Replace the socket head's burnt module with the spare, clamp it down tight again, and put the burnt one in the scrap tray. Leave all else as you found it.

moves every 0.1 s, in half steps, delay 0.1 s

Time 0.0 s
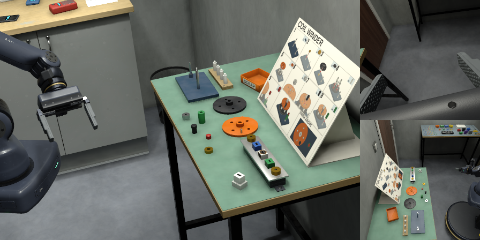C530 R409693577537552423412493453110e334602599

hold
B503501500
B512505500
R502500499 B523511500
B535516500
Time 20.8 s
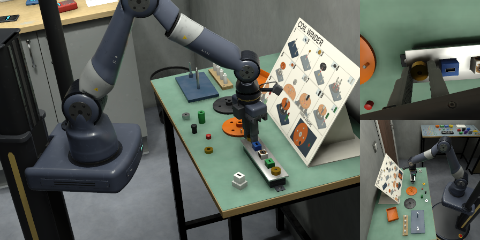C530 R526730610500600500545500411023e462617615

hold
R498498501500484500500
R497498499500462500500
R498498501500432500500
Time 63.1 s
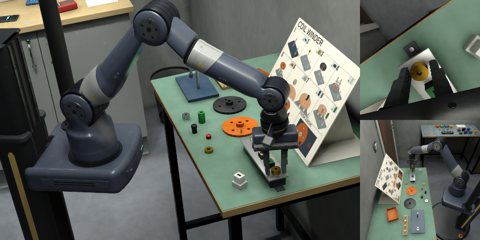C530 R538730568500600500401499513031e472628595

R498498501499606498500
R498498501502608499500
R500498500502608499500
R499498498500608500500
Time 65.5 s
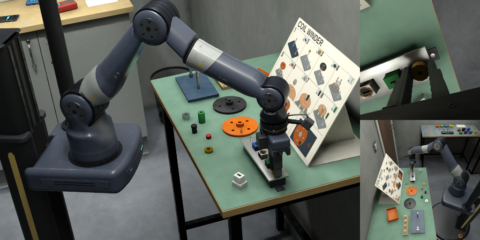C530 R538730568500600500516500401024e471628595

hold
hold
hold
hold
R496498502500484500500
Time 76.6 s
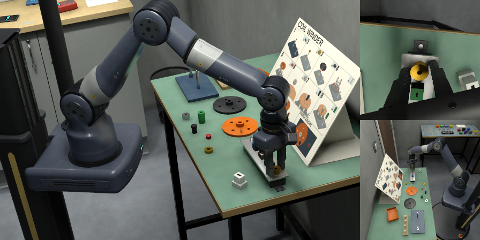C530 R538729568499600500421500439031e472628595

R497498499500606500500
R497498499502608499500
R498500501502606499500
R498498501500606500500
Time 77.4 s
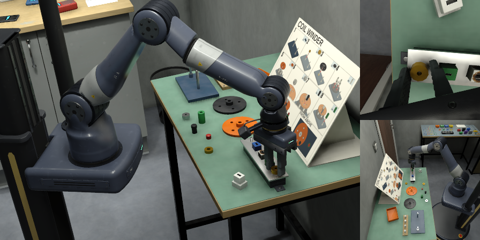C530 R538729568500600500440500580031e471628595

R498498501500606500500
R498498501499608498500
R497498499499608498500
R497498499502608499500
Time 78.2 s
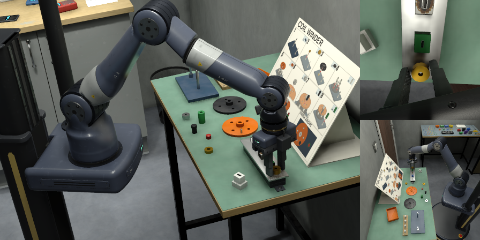C530 R538729568500600500587500548031e471628595

R499498498499606498500
R498498501502608499500
R498498501502604499500
R498498501500578500500
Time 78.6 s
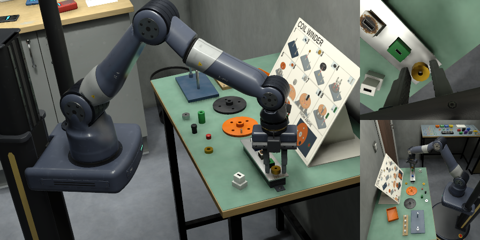C530 R538729568500600500598500481031e471628595

R497498499500550500469
R497500499500528500500
hold
R496500502500502500500
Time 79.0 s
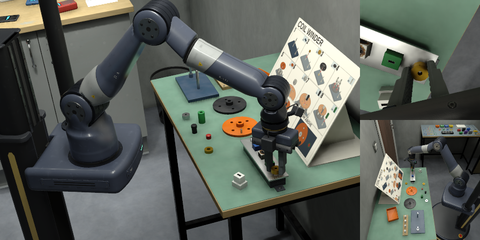C530 R539729568500600500581500441024e471628595

hold
hold
hold
hold
R496498502500484500500
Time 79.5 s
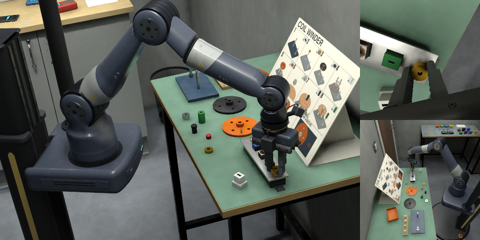C530 R539729568500600500580500440023e471628595

R496498502500464500500
R496498502500434500500
R496498502500408500500
R496498502500396500500
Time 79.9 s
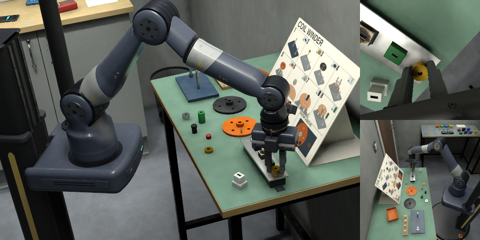C530 R539729568500600500596500472023e471628595

R496498502500396500500
R496498502500396500500
R496498502500396500500
R496498502500396500500
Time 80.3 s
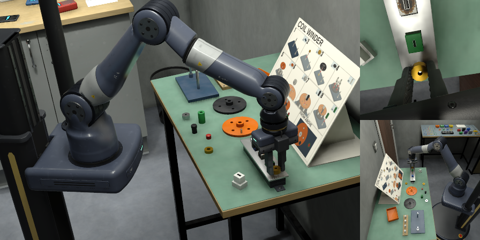C530 R539729568500600500593500538023e471628595

R496498502498394501500
R496498502498396501500
R496498502500396500500
R496498502498394501500
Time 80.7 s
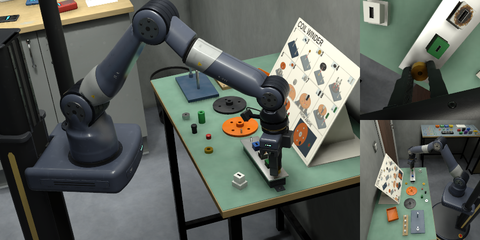C530 R539729568501600500531499595023e471628595

R496498502498396501500
R496498502498396501500
R496498502498394501500
R496498502498394501500
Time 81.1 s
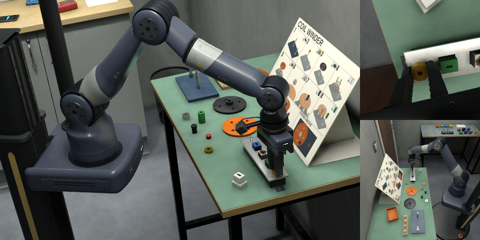C530 R538729568500600500456500590023e471628595

R496498502498394501500
R496498502498396501500
R496498502500394500500
R496500502500394500500
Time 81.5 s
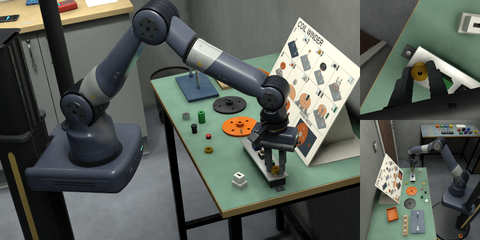C530 R539729568500600500410500543023e471628595

R496500502498396501500
R496500502498392501500
R496498502501400502500
R496496502501422502500
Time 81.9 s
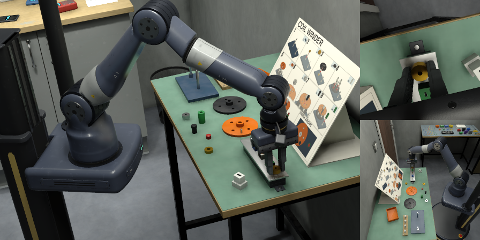C530 R538729568500600500405500468023e471628596

R496494502500448500500
R496494502500472500500
hold
hold
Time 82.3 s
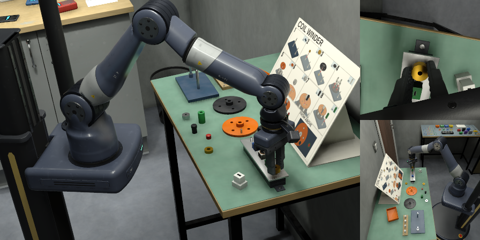C530 R538728568500600500426500432023e471628596

R498484501
R498470501
R504466500500504500500
R513476500500512500500
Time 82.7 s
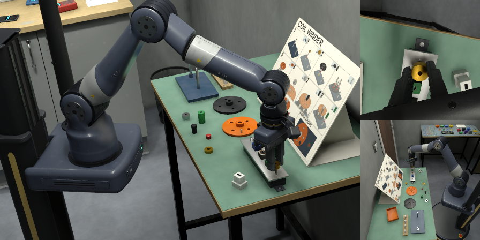C530 R538725568500600500427500432023e470627596

R522486500500520500500
R529492500500528500500
R535498499500532500500
R537502498499534498500
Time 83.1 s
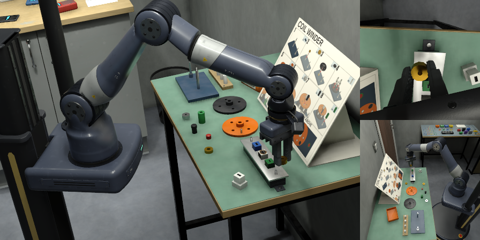C530 R544722568499600500416499446023e472629596

R537506498499534498500
R537508498499534498500
R535516499502532499500
R530522499502528499500
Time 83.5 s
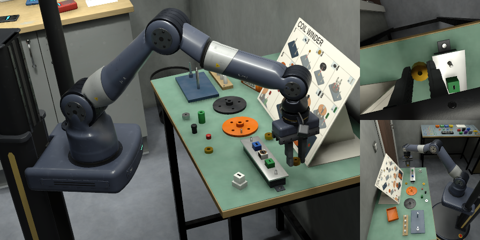C530 R553724567500600500405499469023e478635595

R522534500500522500500
R512542501499514498500
R504548500499506498500
R500546500
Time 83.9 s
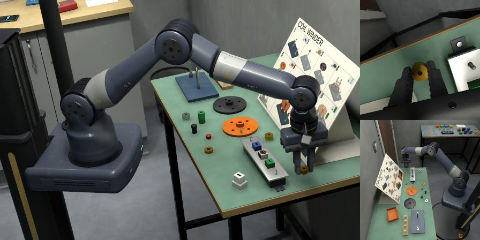C530 R557731567500600500402500482023e483642594

R497532499
R497516499
hold
hold
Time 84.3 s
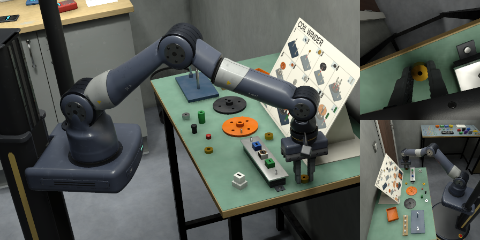C530 R557738567500600500401500483023e485645594

hold
hold
R498500501500500500517
hold
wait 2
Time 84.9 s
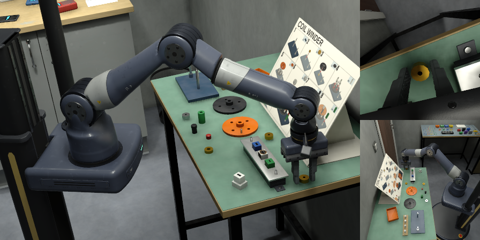C530 R557738567500600500401500483033e485645594

R499490498
R499476498
R495458503
R488442508495500498500
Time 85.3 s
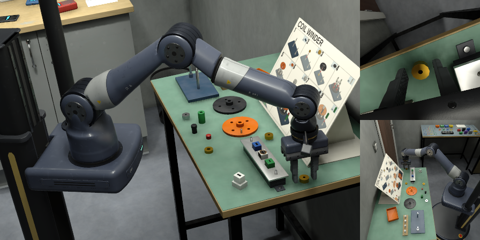C530 R557737567500600500401500483040e485644594

R479438517488498497532
R468448526482496495500
R456462537475494494500
R449476542471494494500
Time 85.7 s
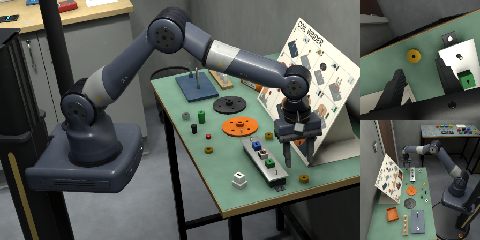C530 R553725571502600492402501481052e478633599

R446486546471494494500
R445494547471494494500
R447496543471494494500
R454498538473494495500
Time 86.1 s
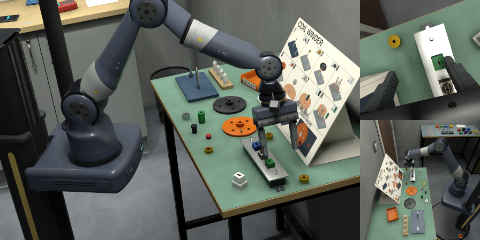C530 R542722580508595470403501477072e467621610

R463502529479496497500
R474508519486498498500
R486508509493500499500
R494504505
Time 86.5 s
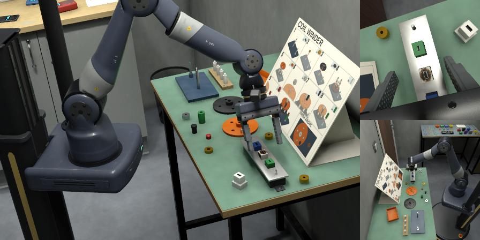C530 R534722586512589456404500473072e462616617

hold
R497500499
hold
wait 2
R498500496
